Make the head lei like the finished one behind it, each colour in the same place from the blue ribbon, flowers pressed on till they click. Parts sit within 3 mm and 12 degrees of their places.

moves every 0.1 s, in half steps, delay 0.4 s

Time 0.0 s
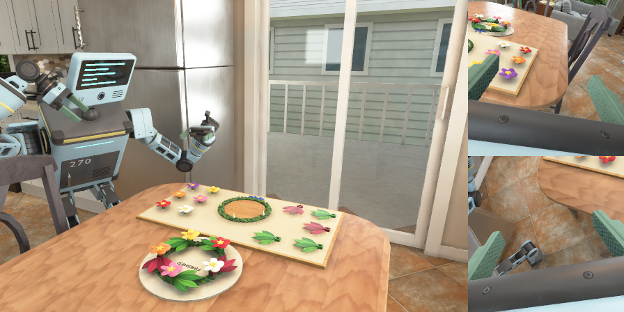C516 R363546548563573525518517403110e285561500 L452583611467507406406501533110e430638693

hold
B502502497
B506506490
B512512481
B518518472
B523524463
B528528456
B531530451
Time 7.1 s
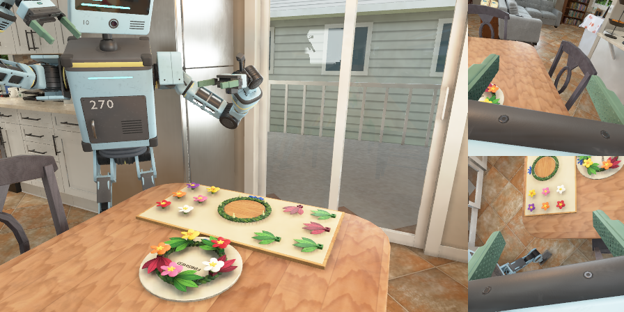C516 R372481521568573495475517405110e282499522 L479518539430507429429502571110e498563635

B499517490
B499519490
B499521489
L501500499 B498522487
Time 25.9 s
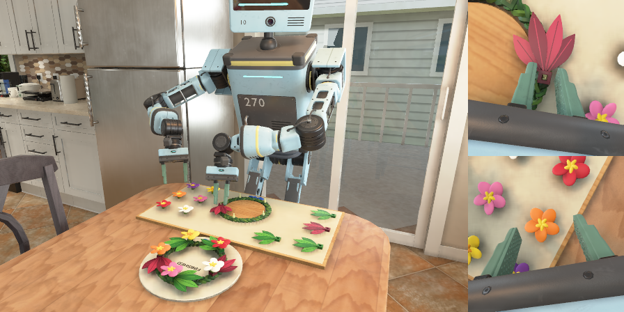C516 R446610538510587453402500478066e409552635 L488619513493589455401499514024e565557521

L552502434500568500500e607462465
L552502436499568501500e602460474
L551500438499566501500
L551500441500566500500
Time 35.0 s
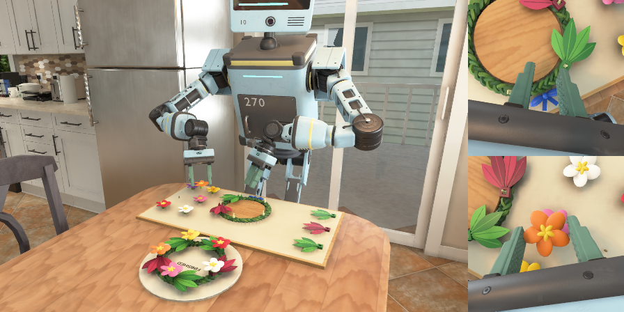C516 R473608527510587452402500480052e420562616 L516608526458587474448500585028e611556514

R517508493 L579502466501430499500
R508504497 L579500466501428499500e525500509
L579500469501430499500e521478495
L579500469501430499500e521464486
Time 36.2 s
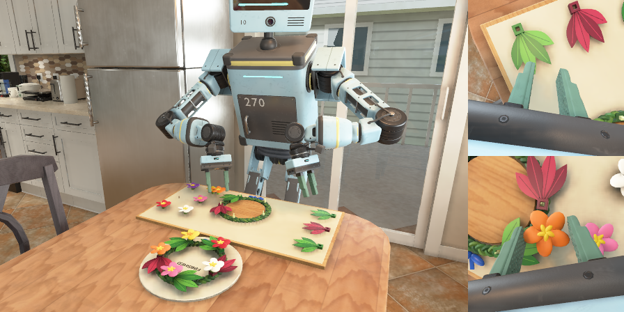C516 R487611522510587452402500480052e429567606 L567608503525590463417500445028e630551518

L522518493500480500500
hold
L503502500500498500500
hold
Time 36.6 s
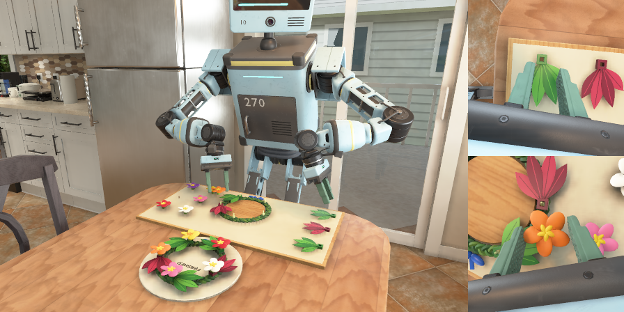C516 R487612523510587452402500480052e429567606 L580611499536591478447500415028e636550521

hold
R504500487 L503510500
R507500474501500501500 L506520500
R508502464503498500500 L507528498500498500500
R508504461 L506530497
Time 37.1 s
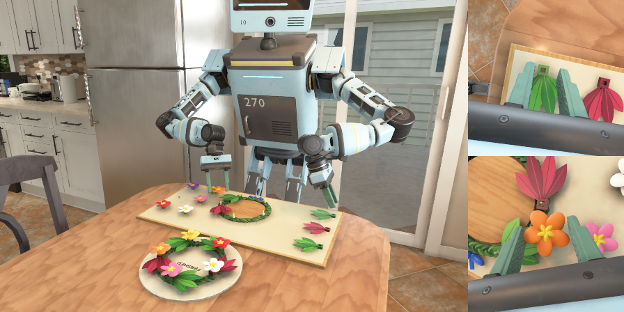C516 R487612523510587452402500480052e429567606 L583614498538591481456500410028e637551521

R505504467 L503530500
R506506478501498501500 L501526501
R504506490 L500516500
R500504497500500500500 L499508499
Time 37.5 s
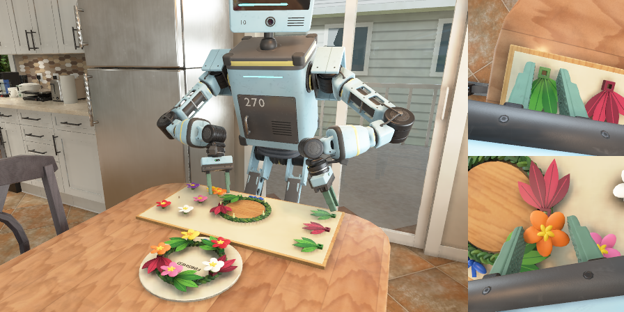C516 R489612518510588453402500480052e431567602 L584617498538591482456500410028e637552522

hold
hold
hold
R503504500 L500500500500500500484
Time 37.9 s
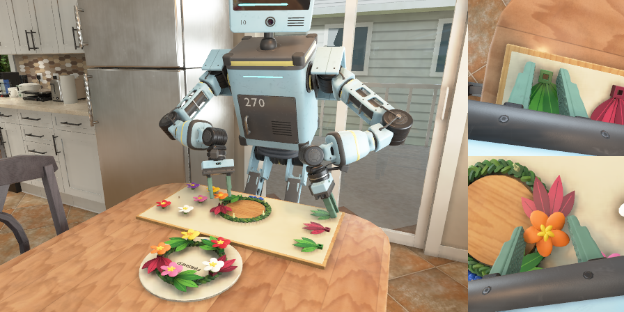C516 R490613513510588454402500479052e435567598 L585623498538590482456500410028e637554523

R503506500
R501508501
R501508501
R500510500
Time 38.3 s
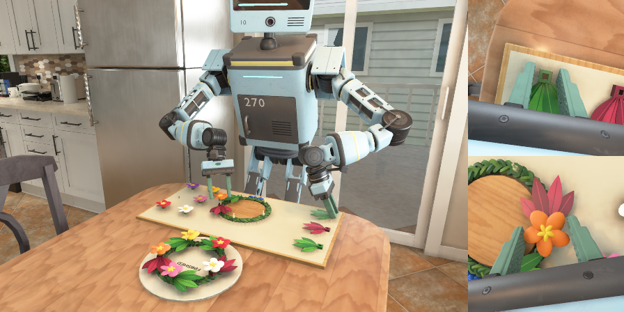C516 R490613513510588454402500479052e434567598 L585623498538590482456500410028e636554523

R500512500 L500500500500500500496
R500516500
R500520500
R499524501
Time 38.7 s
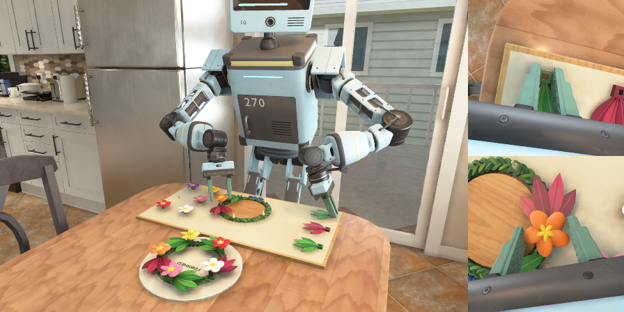C516 R490615513510588454402500479052e435567599 L585623498538590482456500410015e636554523

R499530501
hold
R499530501
hold
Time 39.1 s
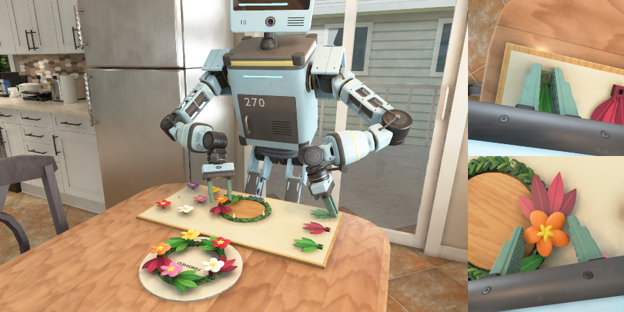C516 R490616513510587453402500479052e435568599 L585623498538590481456500410014e636554523

L500500497500500500496
L500500497500500500509
hold
L498500496
L498500493
hold
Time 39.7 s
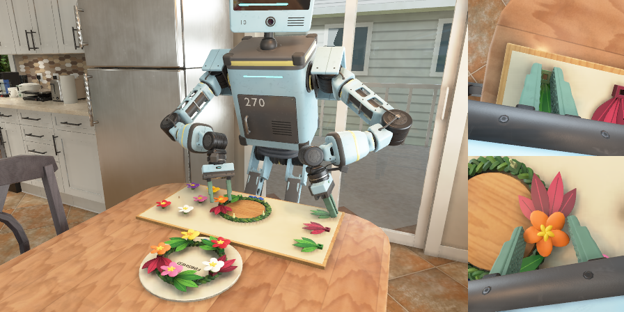C516 R490617513510587452402500479052e435568600 L585623498538590481456500410013e636554523

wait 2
R500516500 L499486499
R500504500 L499466499
R500500500 L490444502500504500500
R500500500503500500512 L478432510500508500500
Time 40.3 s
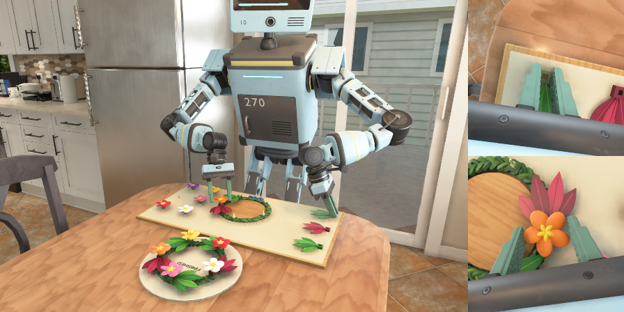C516 R490617513510587452402500479052e435568600 L585623498538590481456500410014e636554523

L452446524501514499500e472492480
L425470535501522499500
L411488541500528500500
R500498500 L407498546500530500500e422510473
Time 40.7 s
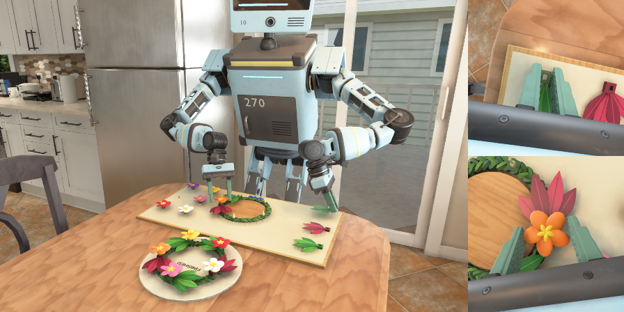C516 R490617513510588453402500479052e435568599 L584616498538591481455500411014e637552522

R501478501 L409502544500528500500e413490465
R499458507500496500500 L409502544500528500500e411488468
R488458543500478500503 L407502546501530501500e404488475
R476470583503458500500 L409502544501528501500e406490482
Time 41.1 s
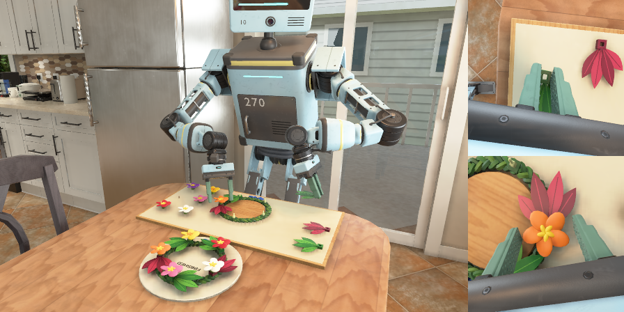C516 R490617513510588454402500479064e435568599 L569608505535590475442500419014e627554518

R467488608503446500500 L414506544500526500500e411500495
R466504615503442500500 L421514539500524500500e418500501
R471516603503448500500 L436516532500520500500e432492501
R477522582501456499500 L452516524500516500500e449496503
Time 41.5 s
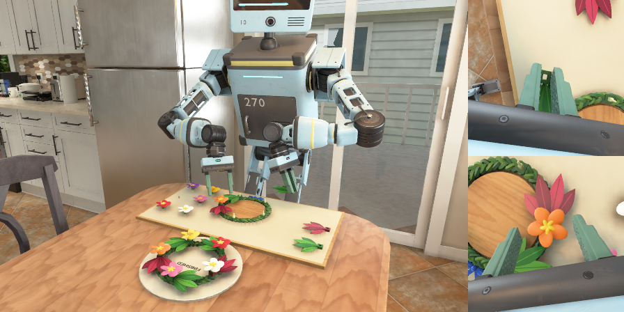C516 R489610516513588455404500472066e431565601 L549608515529590468425500434014e607552511

R486522557501470499500 L468514514501510501500e468502506
R489518536501482501500 L481512509501506501500
R495510517 L490506505500504500500
R500504506500496500500
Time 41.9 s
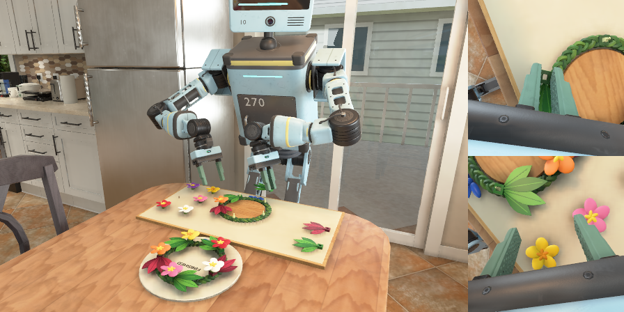C516 R482609539528589465422500437067e416558619 L532610523523590463415501448014e589550511

L500500500
hold
hold
hold
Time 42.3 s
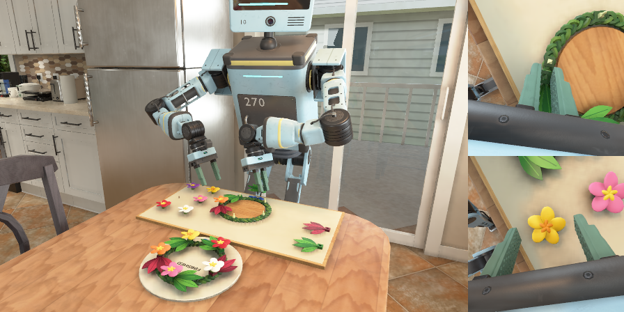C516 R479613548533589470433500425067e413556626 L527613526521590462412501453014e584551512

L501500501
L502502504
L500502503
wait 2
R501510499 L504500487
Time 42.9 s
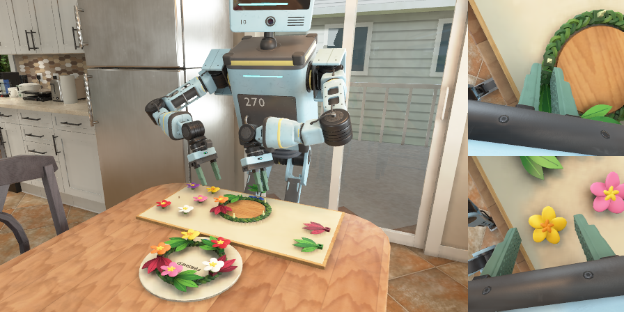C516 R480613548534589470434500425067e413556626 L527613526521590462412501453014e584551512

R506520497 L506500473
R507526495 L507504471
R504530496 L504510477501500501500
R503530500 L502514489
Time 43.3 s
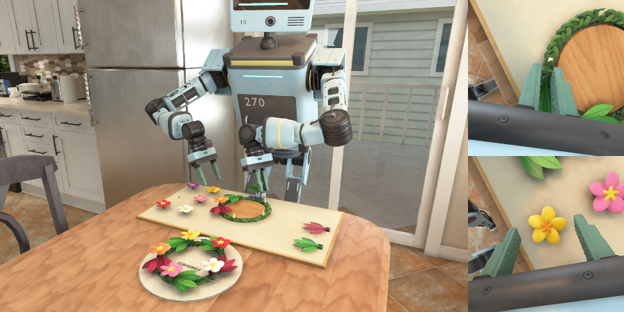C516 R480613548534589470434500425067e413556626 L527613526521590462412501453014e584551512

R501524501 L500516497
R500516500 L500518500
R499510499500502500479 L500518500
R500504500 L500516500
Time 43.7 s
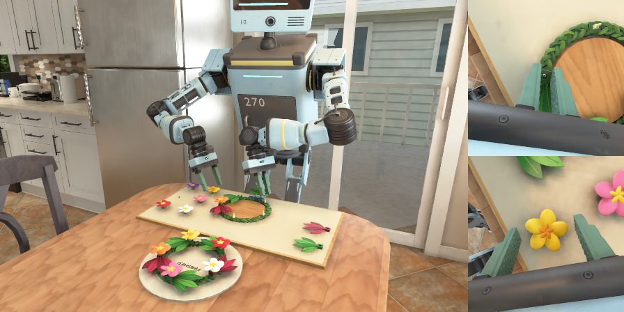C516 R481619547534589470434500425067e415558625 L529614520520591463412501453014e587550511

R500500500500500500500 L499514501
L499514501
L500514500500502500507
hold
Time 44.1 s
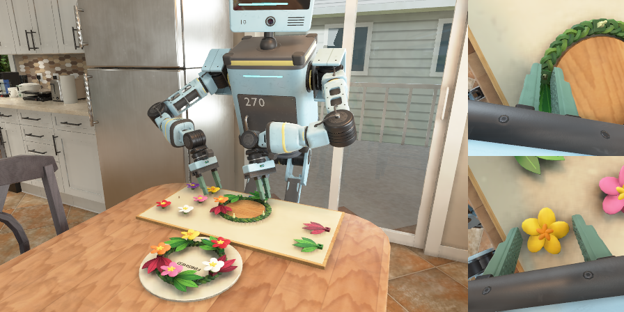C516 R481622547534589470433500425056e416560625 L529618520520591463412501453014e587552511

R500500500500500500490
hold
hold
hold
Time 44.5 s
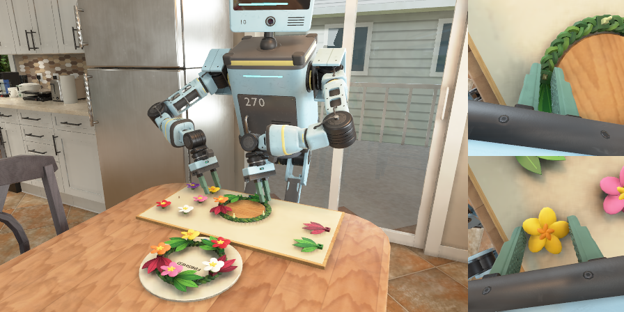C516 R481622547534589470434500425053e416560625 L529620520520591462411500454015e587553512

hold
L500502500500498500510
L500502500501498499509
L500500500501500499500
hold
R500494500
R500484500
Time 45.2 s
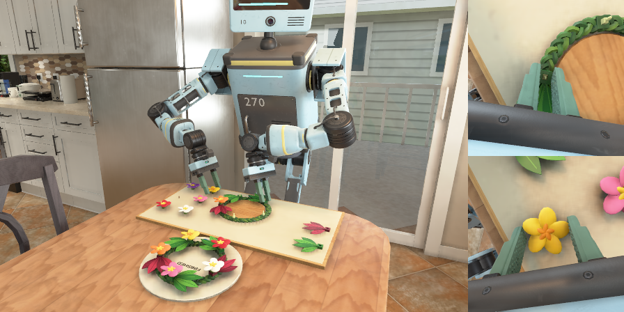C516 R481622547534589470434500425052e416560625 L529620520520591462411500454016e587553512

R500472500 L500490500
R501460499e488480492 L500472500
R510450495 L508454491500496500500
R524446489 L524442476500490500500
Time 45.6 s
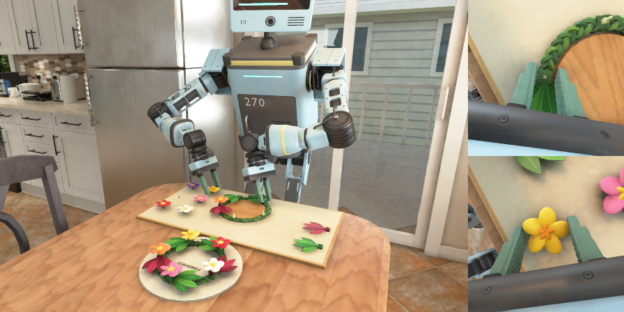C516 R481622547534589470434500425052e416560625 L529620520520591463411501454024e587553512

R540458480 L544450454497482500504e544464481
R552484472 L565476434497474497500e562470486
R554504470500502500500 L577494424499468499500e572480492
R550512475 L579500418499466499500e573482496
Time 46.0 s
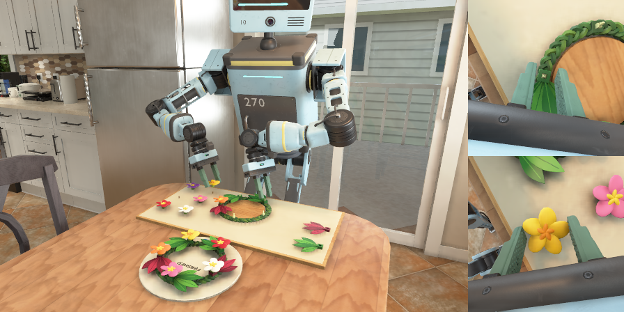C516 R481614547534589470434500425052e414556624 L529615520521591463412501453024e588551511

R540514480 L579502421497468497500e564484501
R530512484 L578500420497468497500e558482501
R522510490500502500500 L575504425497470497500
R517508493 L573510428497470497500
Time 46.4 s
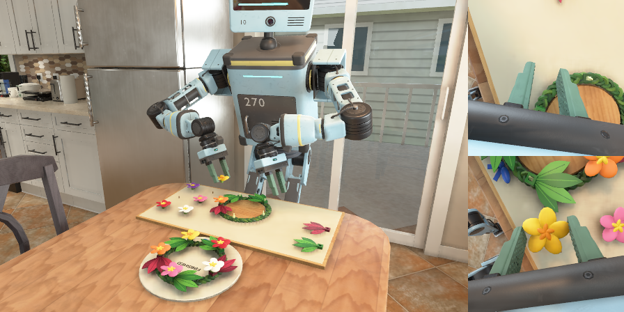C516 R492608542534589470433500426052e418559614 L542608507528590466422501437028e600545508

R510504495 L563516436499474499500
L551522449499478499500
L535522464499484499500
L524516476499490499500
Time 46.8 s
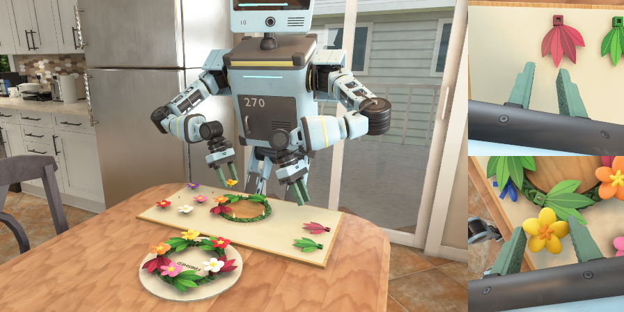C516 R499611538533589470433500426052e423562608 L559609489537589473439501421028e613541508

L514510488
L504504496
L500502500500500500500
L500500500
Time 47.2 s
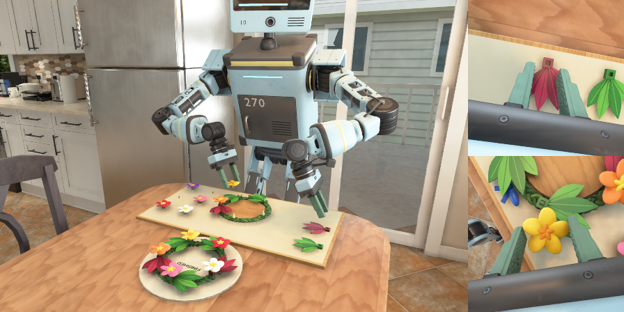C516 R500612538533589469432500426052e424563607 L570613478542588479454501411028e618541509

hold
R504500496 L501504499
R514500488 L504512498
R523502480503500500500 L506522497
R528504474 L507530495500498500500
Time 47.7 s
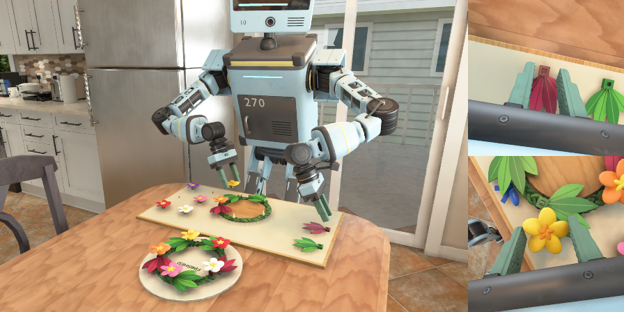C516 R500612538533589469432500426052e424563608 L572614476543588479455501410028e618542509

R528506474 L506532497
R522506482 L503528500
R512506489 L500520503
R503506497 L500510500
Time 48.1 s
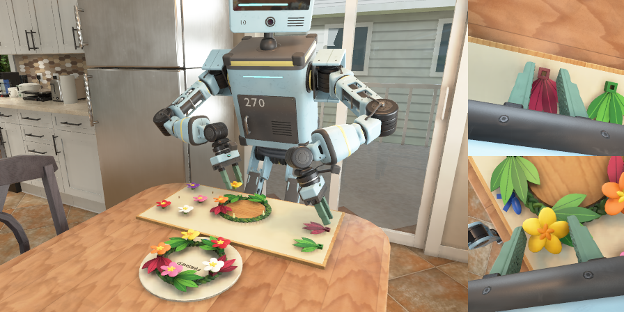C516 R504612535533590470432501426052e427564604 L573617476543588479456501410028e618543510

R500506500 L499504499
hold
hold
hold
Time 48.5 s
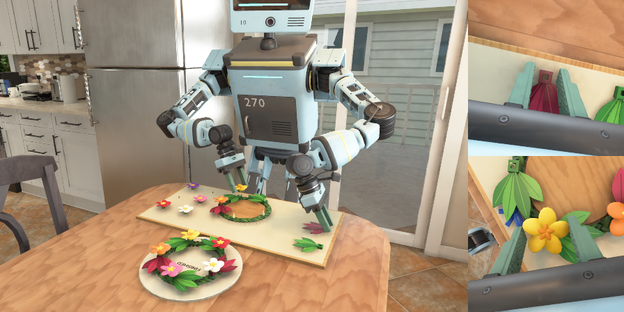C516 R507613531533590471432501426052e431565600 L574623475543588480456501410028e617546510

R501502501 L500500500500500500484
R501504501
R501508501
R501510501
R500510500
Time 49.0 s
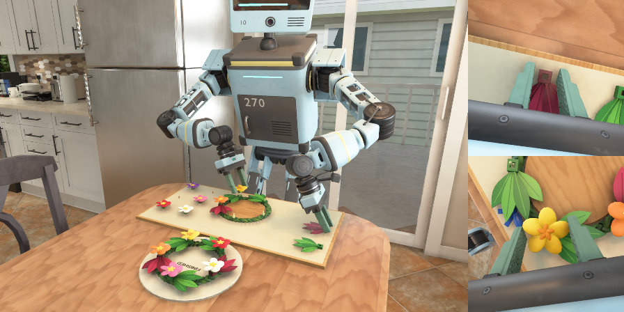C516 R507614531533590470432501426052e431565600 L573623475543588480456500410028e617546511

R500512500 L500500500500500500496
R500516500
R500518500
R499526501
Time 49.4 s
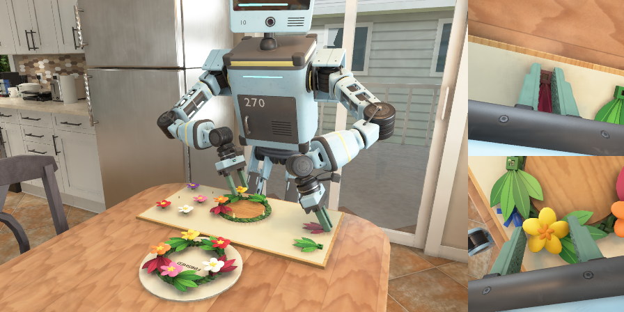C516 R508616531533590470432501426052e432566600 L574623475543588480456500410015e617546511

R499532501 L500502500
hold
hold
hold
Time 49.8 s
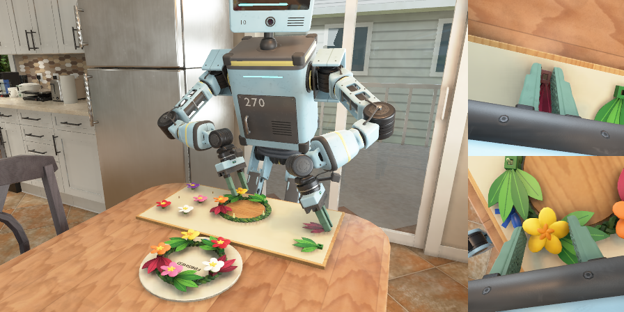C516 R508617531534589469432500426052e432566601 L573623476543588479456500410014e617546511

hold
hold
L500500494
L498500493500500500496
L497500494500500500509
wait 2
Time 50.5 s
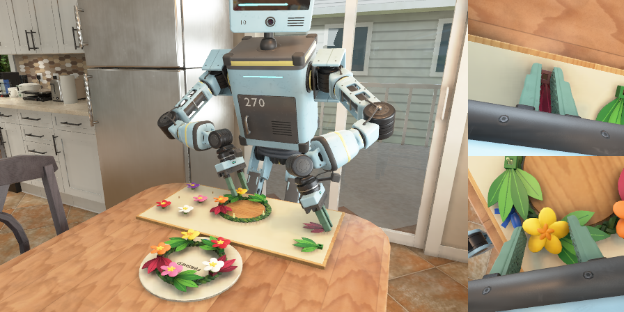C516 R508617531534589469432500426052e432567601 L574623476543588480456500410013e617546511

hold
hold
R500516500 L500486497
R500504500 L500470497e508478494
R500502500504500501500 L496448499500504500500
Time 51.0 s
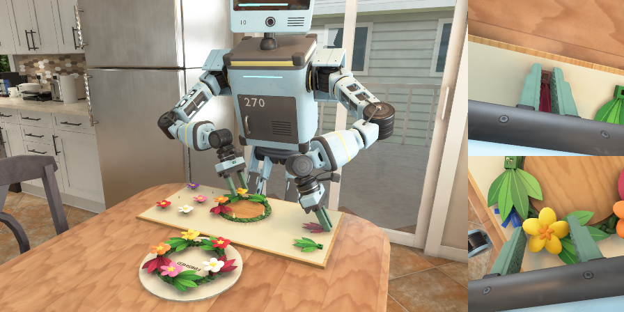C516 R508617531534589469432500426052e432567601 L573623475543588479456500410013e617546511

R500500500503500500512 L490436505500512500500
L476444511500530500500
L464466516501548499500
L457486521501556499500
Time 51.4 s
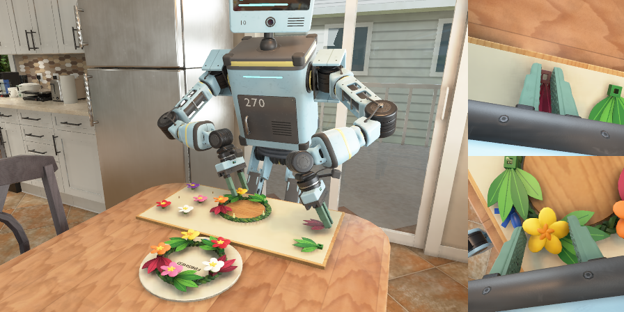C516 R508617531533589470432500426052e432567601 L573619475543588479456500410014e618544510

R500498500 L454496521500556500500
R500480500 L454502521500556500500
R496462499500502500500 L454502521500556500500e500490497
R466458493500510500503 L453502522501558501500
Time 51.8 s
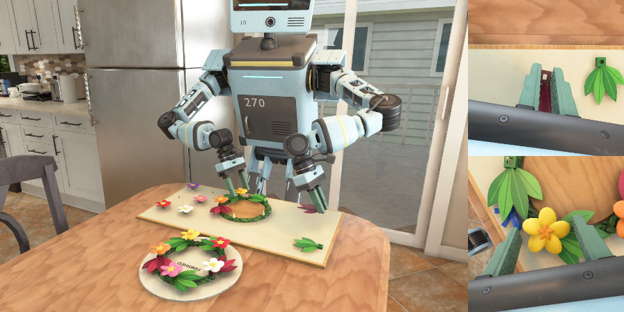C516 R508617531533589470432501426064e432567601 L567608478536588469433501425014e620539509

R430464485499518499500 L452500524501558501500
R403480480499524499500 L453502525500556500500
R387492476497528497500e455474543 L453502525500558500500
R384500476496530499500 L453500525500556500500
